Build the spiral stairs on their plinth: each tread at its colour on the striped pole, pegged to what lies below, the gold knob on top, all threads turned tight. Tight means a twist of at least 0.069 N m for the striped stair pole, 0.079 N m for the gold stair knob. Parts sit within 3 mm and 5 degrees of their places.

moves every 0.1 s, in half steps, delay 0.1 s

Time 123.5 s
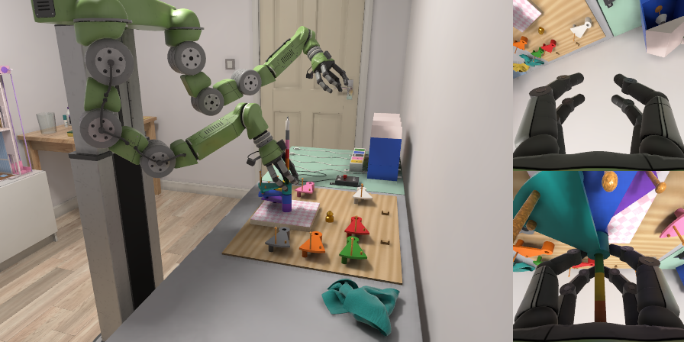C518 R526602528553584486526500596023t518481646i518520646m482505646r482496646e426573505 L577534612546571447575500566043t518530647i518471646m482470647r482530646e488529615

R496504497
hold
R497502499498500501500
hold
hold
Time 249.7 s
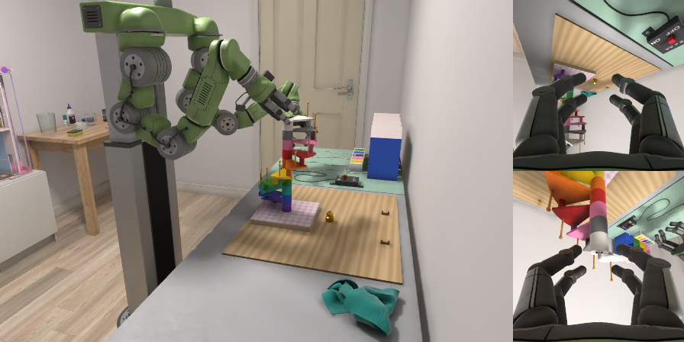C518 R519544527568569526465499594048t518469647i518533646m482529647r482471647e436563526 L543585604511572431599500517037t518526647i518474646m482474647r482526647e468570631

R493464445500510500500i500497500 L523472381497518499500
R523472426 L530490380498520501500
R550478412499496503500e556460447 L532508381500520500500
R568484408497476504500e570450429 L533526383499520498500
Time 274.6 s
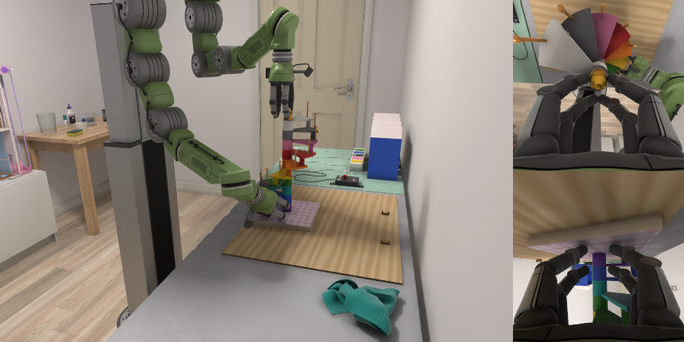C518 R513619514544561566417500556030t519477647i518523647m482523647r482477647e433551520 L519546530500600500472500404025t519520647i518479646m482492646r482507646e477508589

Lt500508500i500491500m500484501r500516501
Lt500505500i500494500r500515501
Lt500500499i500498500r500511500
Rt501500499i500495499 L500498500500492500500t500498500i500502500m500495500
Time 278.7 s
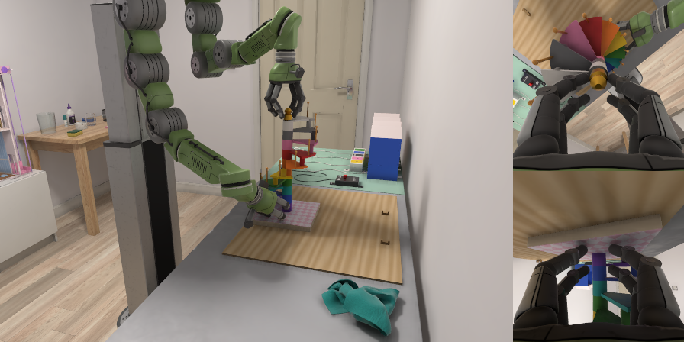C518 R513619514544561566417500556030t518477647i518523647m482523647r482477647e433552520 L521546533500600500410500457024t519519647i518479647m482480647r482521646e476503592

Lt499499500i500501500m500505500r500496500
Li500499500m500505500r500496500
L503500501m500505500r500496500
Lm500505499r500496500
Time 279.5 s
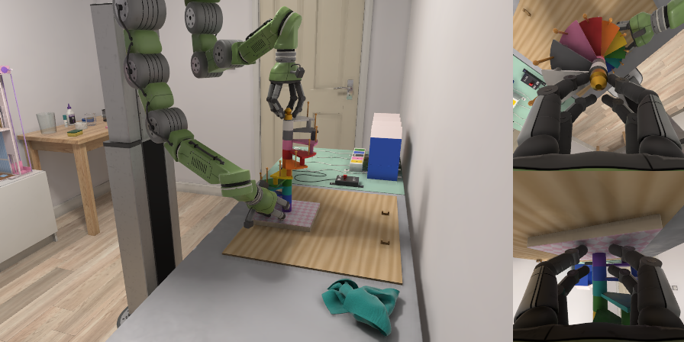C518 R513619514544561566417500556030t518477647i518523646m482523647r482477647e433552521 L521546533500600500409500458024t518519647i518480647m482491647r482512647e477503592

Lm500505500r500495500
Lr500495500
Lt500495498i500505498m500504498r500496498
Ri500496500 Lt500490496i500513495m500511494r500488494
Lr500489494
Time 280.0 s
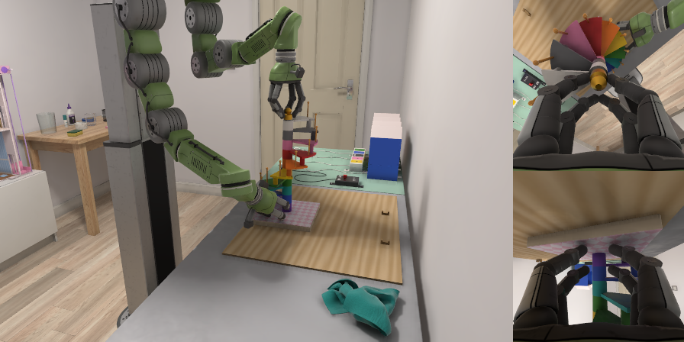C518 R513619514544561566417500556030t518477646i518523646m482523647r482477647e433552521 L521546533500600501409500458021t518518647i518481646m482495646r482507646e477503592

L501500502500508500500
L508498503500550500500t500491497r500489495
L515498504500594500500t500490497i500512497m500511495
L518498500500614500500i500513496m500512494r500487494
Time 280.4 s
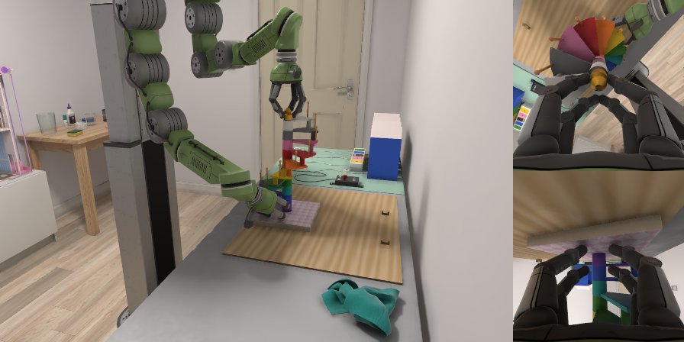C518 R513619514544561566417500556030t519477646i518523646m482523647r482477647e433552521 L523546533500600501400500493020t518518646i518482646m482496646r482507646e478504591

Ri500497500 L519498497500616500500t500488495i500516494m500515492r500485492e513502491
Rt501500500 L517500494500618500500t500486494i500518492m500517490r500483491e510490493
Re502498499 L515500490500618500500t500484493i500520491m500519489r500481489e510486493
L512498487500618500500t500483493i500522491m500521488r500479489e510494488
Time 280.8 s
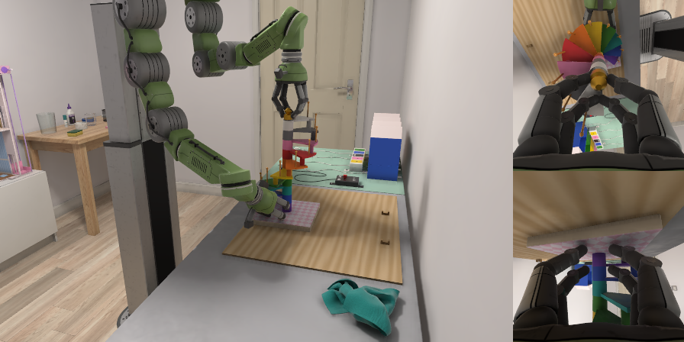C518 R513619514544561566417500556030t519477646i518523646m482523647r482477647e433551520 L526546532501600501431500572019t518517646i518482646m482496645r482507646e480504589

L508498485498618501500t500482492i500523490m500522487r500478487e511498486
L505498482500620500500r500478488e509498487
L502498481500620500500e504500487
Rt500500501 L498498483500618500500e503500487
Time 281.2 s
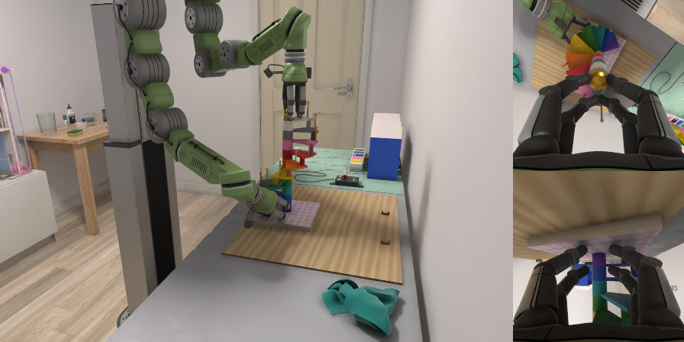C518 R514619514544561566417500556030t519477646i518523646m482523647r482477647e433552521 L528546528501600501513499599019t518517646i518483646m482496645r482506645e482503586

L492498484500618500500e501496488
L488498486501618502500e497498490
Re502496499 L487498488501618502500e496502493
L485498492500618500500e494504496
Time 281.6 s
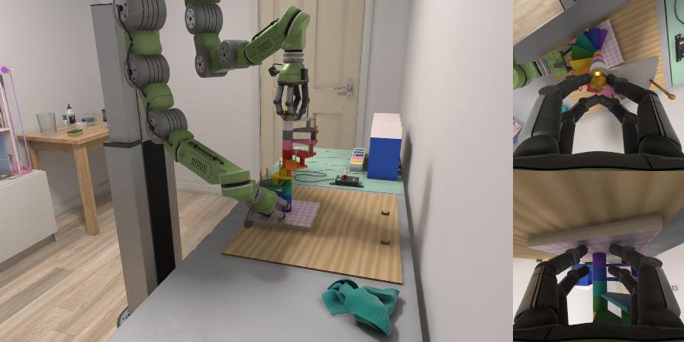C518 R514619514544561566417500556030t518477647i518523647m482523647r482477647e432552521 L526546525500600501585499553019t518517646i518482646m482496645r482506645e481504584

L482498495498618501500e491502500
Rt501499500 L481498498501618502500e492502502
L481498503500618500500e489498505
L483498506500618500500e489498510
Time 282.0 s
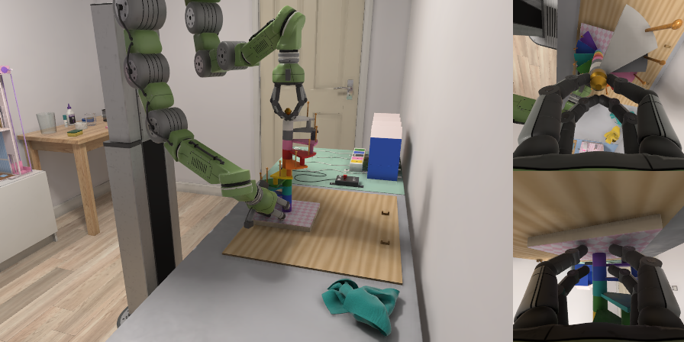C518 R513619514544561566417500556030t518477647i518523646m482523647r482477647e433551520 L522546524501600500595500468019t518517646i518482646m482496645r482506645e479504585

Re502500499 L484498512501618502500e488498513
Re500504500 L487498515501618502500e489496514
L490498516500620500500e491502513
L494498519500620500500e494514510
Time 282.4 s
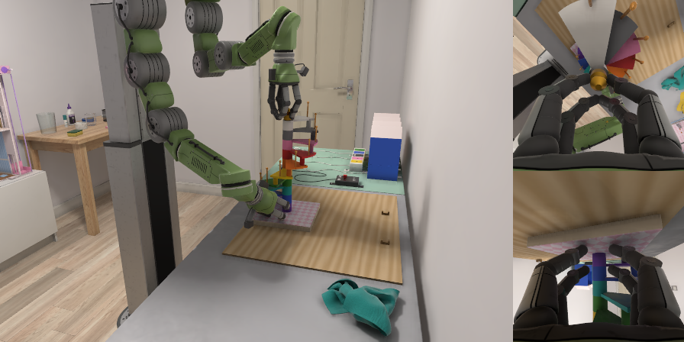C518 R514619514544561566417500556030t518477647i518523646m482523647r482477647e433551520 L519546527500600500534500406019t518517646i518482646m482496645r482506645e477504588

Re500500500 L498498519500610500500t500487495i500518493m500517491r500483491e499522507
L501498511500568500500t500496498i500506498m500506497r500494497
L500498504502524499500t500501500i500499500m500499500r500501500
Lt500501500i500499500m500499500r500501500
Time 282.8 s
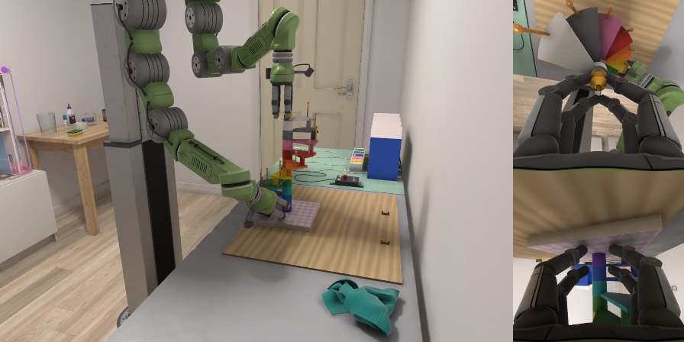C518 R513619514544561566417500556030t518477647i518523646m482523647r482477647e433551520 L519546529500600500482500402021t518518646i518481646m482495646r482508646e477508589

Lt500501500i500498500m500498500r500501500
Lt500502500i500498500m500498500r500502500
Lt500505500i500495500m500493500r500507500
Lt500509500i500492500m500484500r500515500
Lt500506500i500494500m500484501
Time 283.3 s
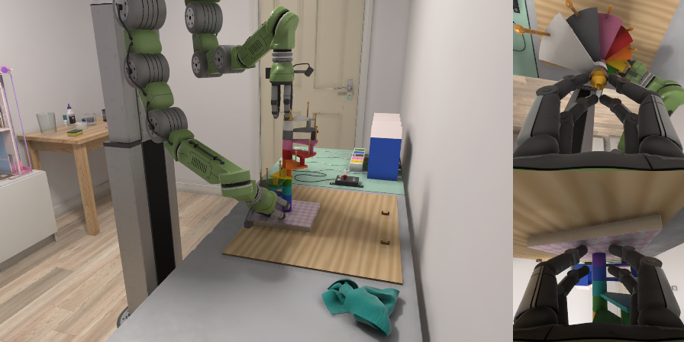C518 R513619514544561566417500556030t518477647i518523646m482523647r482477647e433551520 L519546529501600501482501402030t518523647i518477646m482490646r482512646e477507589

Lt500502500i500498500m500488501r500510501
Rt501500500 L500502500500492500500t500498500i500502500
L499502494500454500500m500497500
Ri500498501 L500500487500412500500r500501500
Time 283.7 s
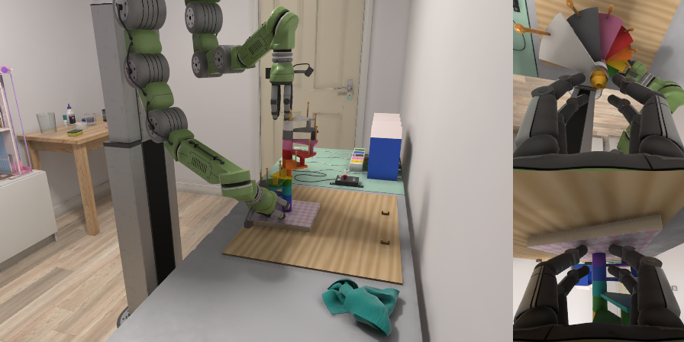C518 R513619514544561566417500556030t518477647i518523646m482523647r482477647e433551520 L519546529501600501489501401036t518526647i518474646m482476647r482524647e477507589

L504498485500394500500
L508498485499390498500
L509498487499390498500
L513500489499388498500e507486492
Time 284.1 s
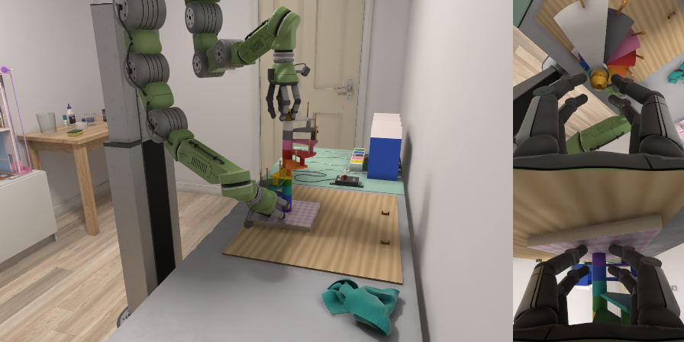C518 R513619514544561566417500556030t519477647i518523647m482523647r482477647e433551520 L520546526500600501563500422034t518525647i518475646m482475647r482525647e477500587

Ri500498500 L514500493499388498500e510494493
L516500496498390501500e510496493
L517498498498390501500e511498495
L517500503500390500500e510500497
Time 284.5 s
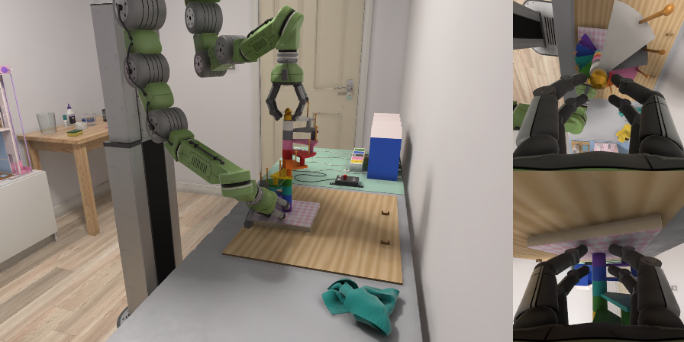C518 R514619514544561566417500556030t519477647i518523647m482523647r482477647e433551520 L523546524500600500600500495034t518525647i518475646m482475647r482525647e480499585

L516500505499388498500e508500498
L513500509499388498500e505502502
Rt500499500 L511498513500390500500e504500504
L510498515500390500500e504498507
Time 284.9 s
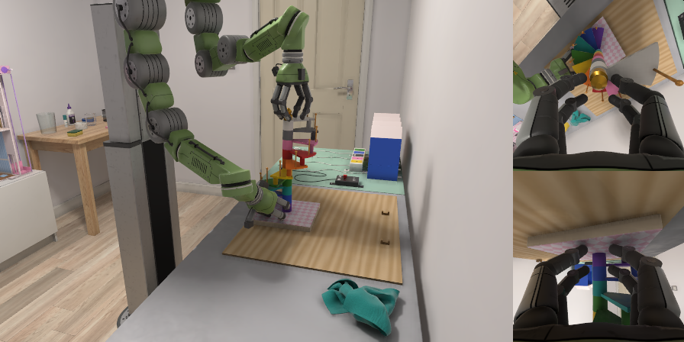C518 R514619514544561566417500556030t519477647i518523647m482523647r482477647e433552521 L526546525500600500571499571034t518525647i518475646m482475647r482525647e481499586

L508500516500388500500e502502508
R497512504 L504502518500388500500e499502512
L500500518500390500500e496504513
L495498518500388500500e493506513
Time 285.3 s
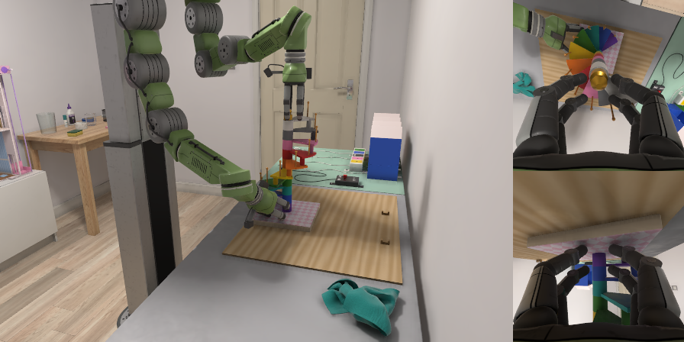C518 R514619514544561566417500556030t518477646i518523646m482523647r482477647e433551520 L528546529500600500495500600034t518525647i518475646m482475647r482525647e481500588

L493500517500388500500e493508513
L492500515500388500500e492506511
R496510504 L487500511500390500500e489506510
Ri500498501 L486500507500390500500e490504507
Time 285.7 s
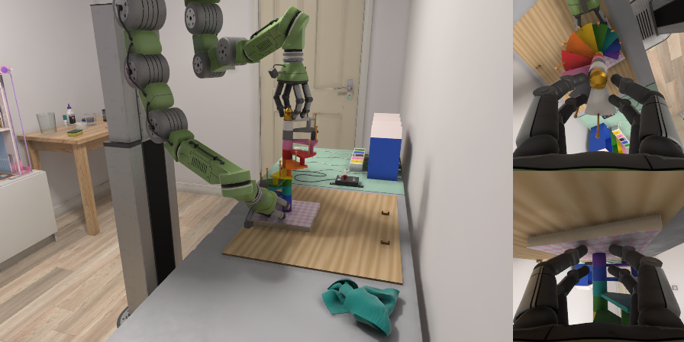C518 R514619514544561566417500556030t518477646i518523646m482523647r482477647e433552520 L526546532500600500422500563034t518525647i518475646m482475647r482525647e479501591

R497510504 L483500506500388500500e490506507
Ri500499501 L484500504500388500500e491506504
Rt500500501 L482500500500388500500e492504502
L485498496500396500500e493500499
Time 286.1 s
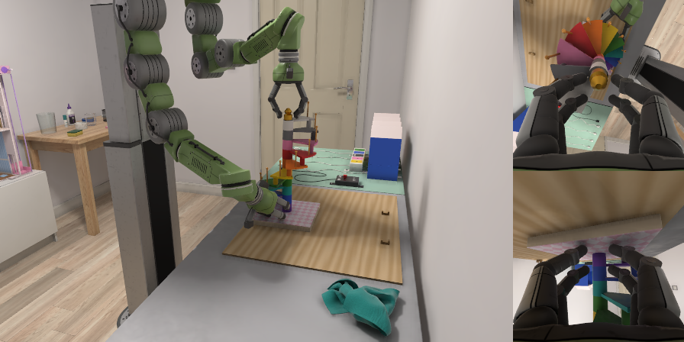C518 R513619514544561566417500556030t518477646i518523647m482523647r482477647e433552520 L522546533500600500401500485034t518525647i518475646m482475647r482525647e477503592

L489500496500436500500e495498498
L497500499500478500500e499498498
Rt501500500
R496512506 L501500502500500500500
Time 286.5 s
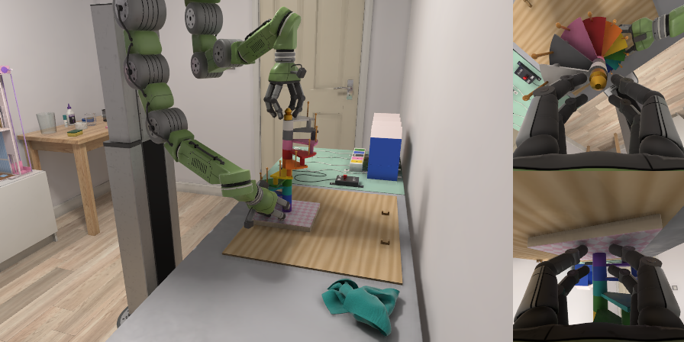C518 R514619514544561566417500556030t518477647i518523647m482523647r482477647e433552520 L521546532500600500415500448034t518525647i518475646m482475647r482525647e476502592

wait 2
L498500501t500497500i500502500m500503500r500497500
Lt500495500i500505500m500505500r500495500
L500500500t500495500m500505500r500495500
Rt501499499 Lt500495500i500505500m500505500r500495500
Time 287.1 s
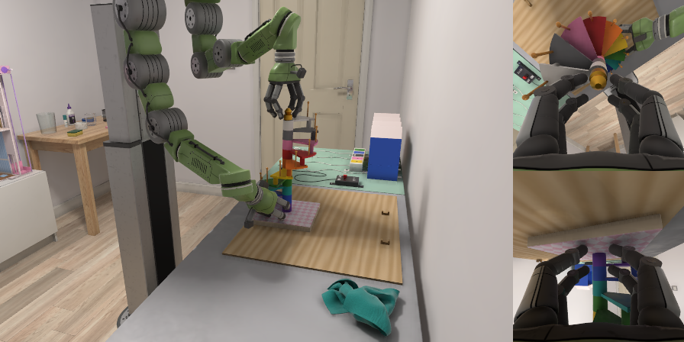C518 R514619514544561566417500556030t518477647i518523647m482523647r482477647e433552520 L521546532500600500414500448028t518522647i518478646m482478647r482522647e476502592

Ri500499500 Lt500495500i500505500m500505500r500495500
Lt500495500i500505500m500505500r500495500
Lt500500499i500499500m500505500r500495500
Lt500501500i500499500m500505500r500495500
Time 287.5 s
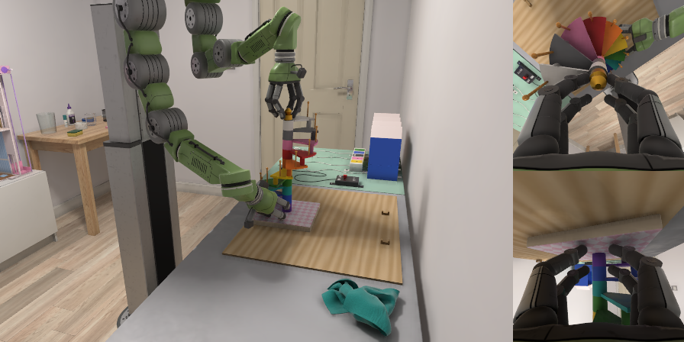C518 R514619514544561566417500556030t519477646i518523646m482523647r482477647e433552521 L521546532500600500414500448022t518518647i518480647m482484647r482516647e476502592

Rt500501500i500496500m500496499r500504499 Lm500505500r500495500
Rt500505499i500491498m500491497r500509497 Lm500505500r500495500
Rm500491497r500509497 Lm500505500r500495500
Lm500505500r500495500
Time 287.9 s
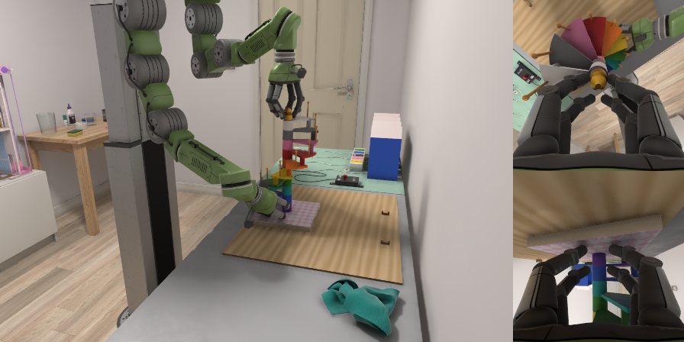C518 R513619514544561566417500556028t519479645i518522646m482517645r482483645e433552521 L521546532500600500414500448024t518519647i518479647m482489647r482510647e476502592

Ri500494499m500500501r500500501 Lm500505500r500494500
Rt500500501i500496499m500503501r500497501 Lt500494498i500507498m500505498r500495498
Rt500499501i500497500m500505502r500495502 Lt500487496i500517494m500514493r500486493
Ri500498500 Lt500498499i500503499m500503499r500497499
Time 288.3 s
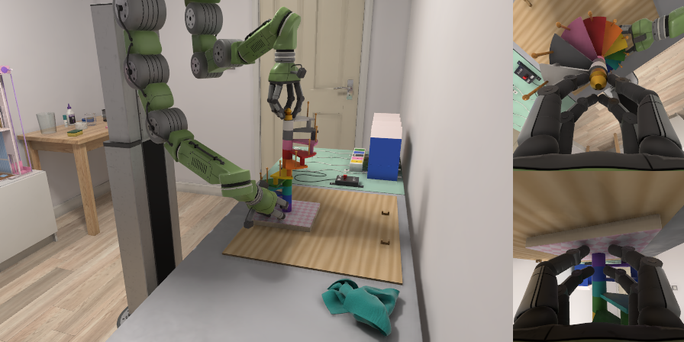C518 R513619515544561566417500556025t518481645i518522645m482516645r482484645e433552521 L521546532500600500414500448021t518518647i518481647m482493647r482506647e476502592

Rt500498501m500504501r500496501 Lt500493497i500511496m500512495r500488495
Ri500499501 Lt500486495i500520492m500520490r500480490
Rt500497501m500502500 L501500502500508500500t500482493i500525489m500525486r500475486
Rm500502500r500498500 L506498504500546500500
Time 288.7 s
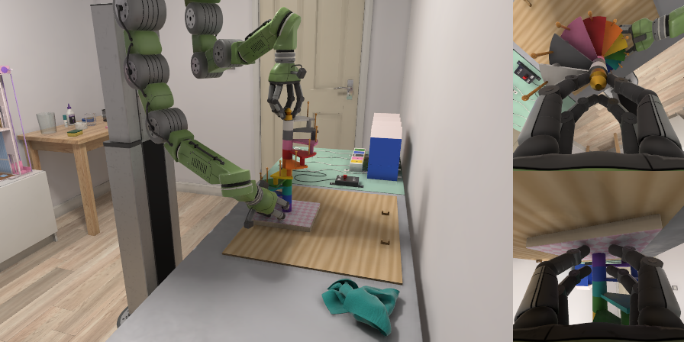C518 R513619515544561566417500556026t518480646i518522645m482520646r482480646e433552521 L521546532500600500413500450019t518516646i518482646m482495646r482505646e476503592

L513498504500586500500i500525489r500475486
L517498503500606500500
Ri500500501 L518498500500612500500
L516498496500612500500e512500492
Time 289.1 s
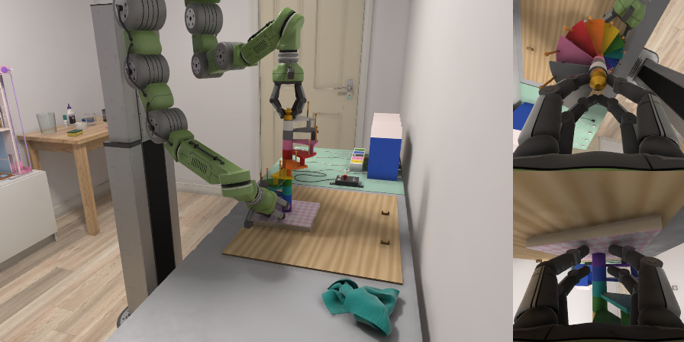C518 R513619515544561566417500556027t518480646i518522646m482522646r482478646e433552521 L524546533500600501402500521018t518516646i518482646m482495646r482505646e479506591

L514498493500610500500e510488493
L513498489500610500500e509488491
L512498487500610500500e510496488
L508498485498612501500e509500487
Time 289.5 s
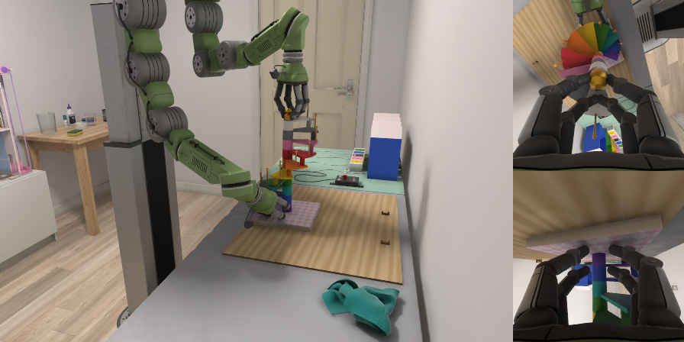C518 R514619515544561566417500556027t518480646i518522646m482522646r482478646e433551520 L527546531500600501449499586018t518516647i518482646m482495646r482505646e481504588

L503498483498612501500e507500487
R497512504 L500498482500612500500e503500487
L496498482500612500500e503498487
R496510504 L492498484500610500500e499498489
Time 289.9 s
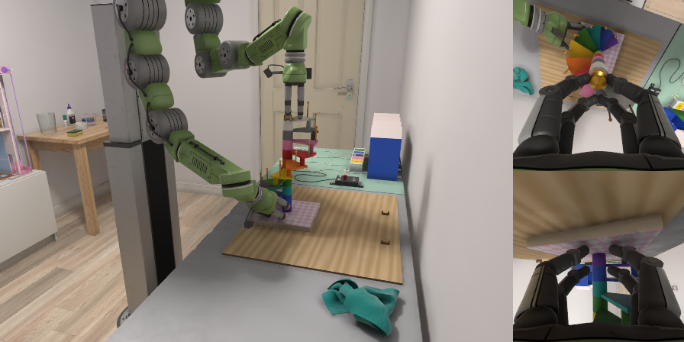C518 R514619514544561566417500556027t518480646i518523646m482522646r482478646e433552521 L527546527500600500530499595018t518517647i518482646m482495646r482505646e482504586

L490500485500610500500e498498492
L487498488500612500500e496500493
Re502496499 L485498492501612502500e496502496
L484500495501610502500e495502498
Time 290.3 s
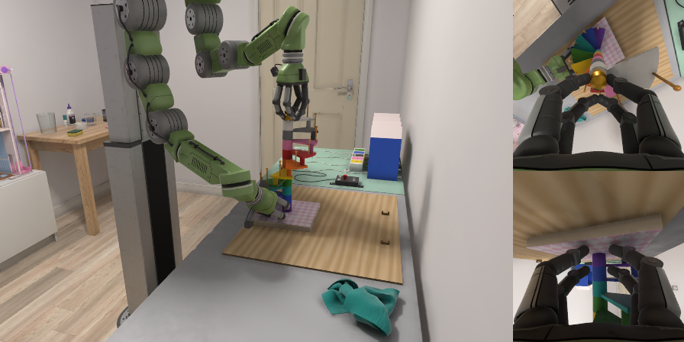C518 R514619514544561566417500556027t518479646i518523646m482522646r482478646e433552521 L525546525500600501591499542018t518517647i518482646m482495646r482505646e481504584

R497512504 L483500497500610500500e492502502
L480498501500610500500e489502505
L482498504501610502500e490502507
L484500508501612502500e491500509
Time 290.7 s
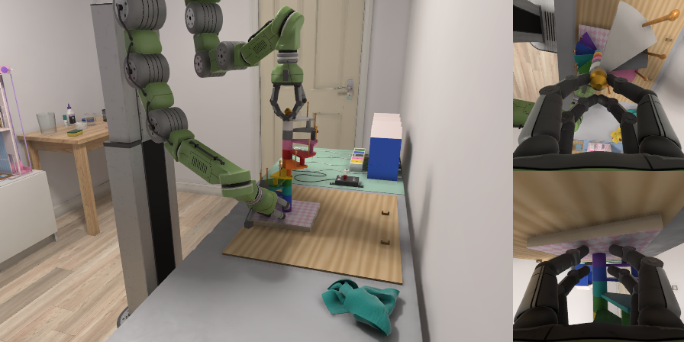C518 R514619514544561566417500556028t518479646i518523646m482522646r482478646e433551520 L521546524501600500592500461018t518517647i518483646m482495646r482505646e479505585

Re500500500 L486500512500612500500e488496513
R496510504 L487498515500610500500e489498514
L490498516501610502500e495506512
L495498516501610502500e496512509
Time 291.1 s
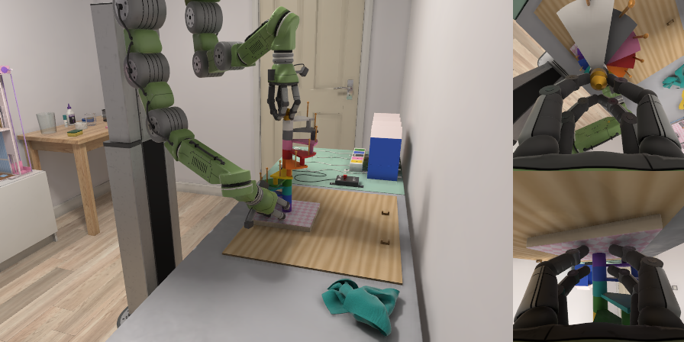C518 R514619514544561566417500556028t518479646i518523646m482522646r482478646e433551520 L519546527500600500533500406018t518517647i518483646m482495646r482505646e477505588

Re497504504 L497498517500604500500t500487494i500518493m500519490r500481490e499518507
L501498511500566500500t500495498i500506498m500507497r500493497
Lt500501500i500499500m500499500r500501500
L501500502502502499500t500501500m500499500r500501500
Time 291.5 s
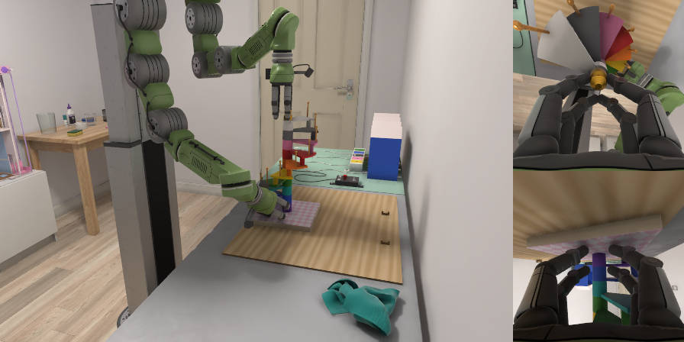C518 R514619514544561566417500556028t518479646i518523646m482522646r482478646e433551520 L519546529500600500484500401021t518518647i518481647m482493647r482506647e477508589

R497512504 Lt500502500i500499500m500499500r500501500
L498500501t500502500i500499500m500498500r500502500
Lt500505500i500495500m500493500r500507500
Lt500509500i500490500m500483500r500517500
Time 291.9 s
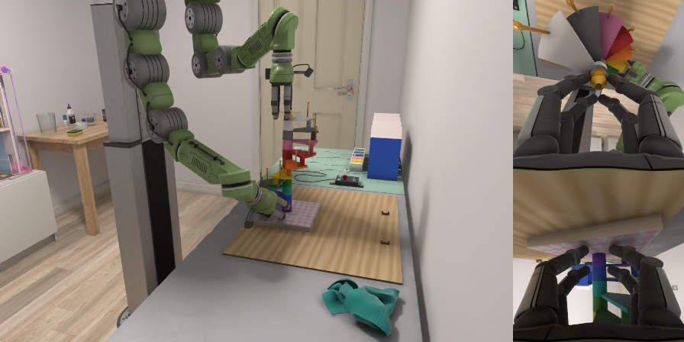C518 R514619514544561566417500556028t518479646i518523646m482522646r482478646e433551520 L518546529501600501484501401026t518521647i518479647m482490647r482509647e477508589

Lt500506500i500492500r500516500
Lt500502500i500497500
Lt500498500i500501500
Li500503500
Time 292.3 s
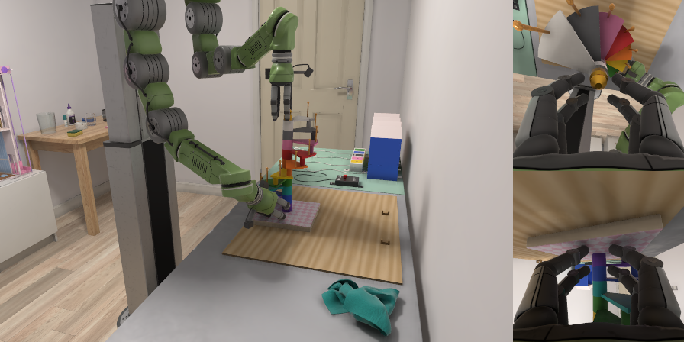C518 R514619514544561566417500556028t518479646i518523646m482522646r482478646e433551520 L518546529501600501484501401038t518526647i518472647m482476647r482524647e477508589

L500500500500492500500
L501500493500454500500
L502500486500412500500
L504498485500394500500
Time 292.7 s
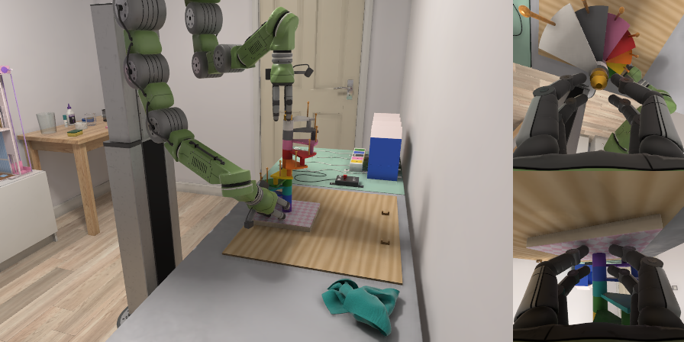C518 R514619514544561566417500556028t518479646i518523646m482522646r482478646e433551520 L519546528500600501518501402034t518525647i518475647m482475647r482525647e477505588

L506500486499390498500
L511500486499390498500
L513500489500390500500e507482492
L516498492499390498500e510490493
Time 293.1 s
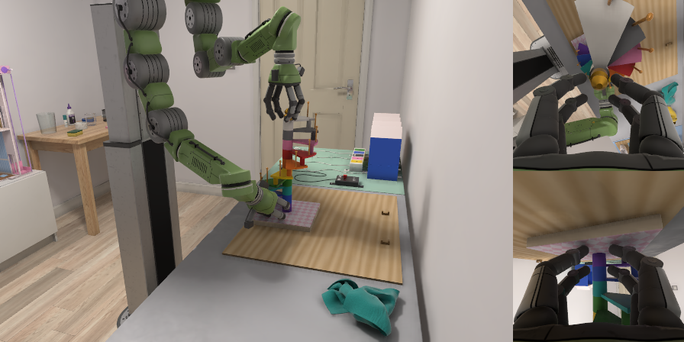C518 R514619514544561566417500556028t518479646i518523646m482522646r482478646e433551520 L520546525500600501585500447034t518525647i518475647m482475647r482525647e478500586

L516500496499390498500e510498493
L515500499498390501500e511500495
L517500503500388500500e510498497
L516500505500388500500e509498500
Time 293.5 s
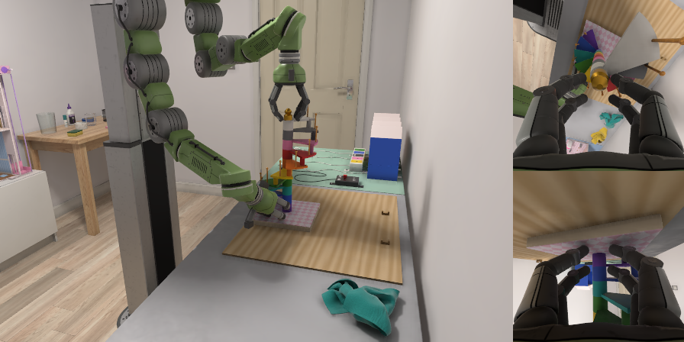C518 R514619514544561566417500556028t518479646i518523646m482522646r482478646e433551520 L524546524500600501596500527034t518525647i518475647m482475647r482525647e480499585

L515500508499390498500e506502504
L513498512499390498500e504500507
L510498515500390500500e502500508
R496510504 L506500517500390500500e502504508
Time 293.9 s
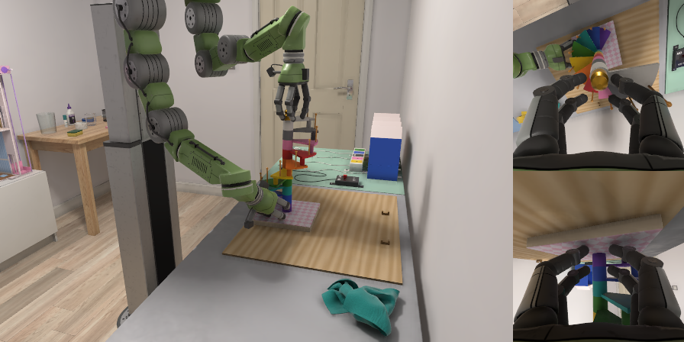C518 R514619514544561566417500556028t518479646i518523646m482522646r482478646e433551520 L527546526500600500545500589034t518525647i518475647m482475647r482525647e481499586

L504502518500390500500e498504510
L500500518500388500500e497502513
L495498518500388500500e493506513
L493498517500390500500e493506513
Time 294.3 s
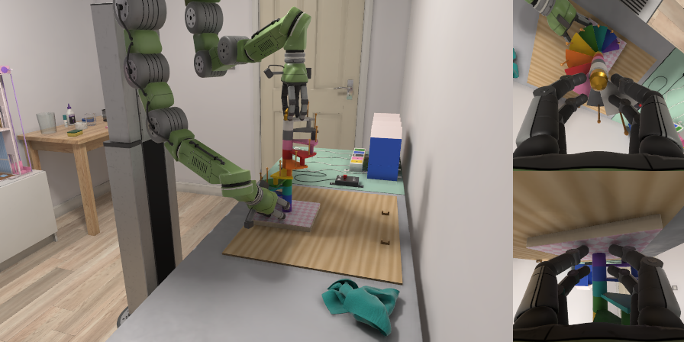C518 R514619514544561566417500556028t518479646i518523646m482522646r482478646e433551520 L527546530500600500464500593034t518525647i518475647m482475647r482525647e480500589

L490500516500390500500e492508511
R497512504 L487500511500388500500e489504510
L486500507500388500500e488504508
L485500505500390500500e490506507
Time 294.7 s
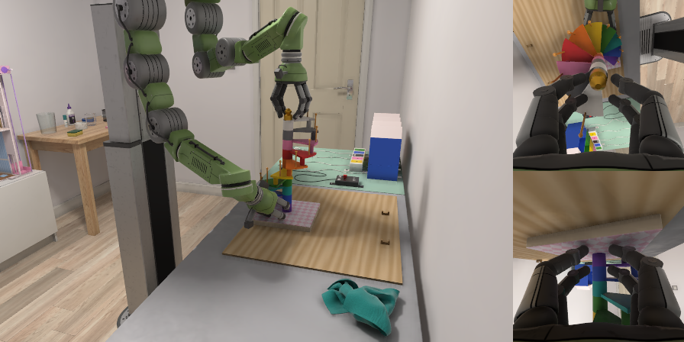C518 R514619514544561566417500556028t518479646i518523646m482522646r482478646e433551520 L525546533500600500407500536034t518525647i518475647m482475647r482525647e478502591

L484500504500390500500e491508504
L482502500500388500500e490504503
L484500495500396500500e493502499
L491500496500436500500e496502497
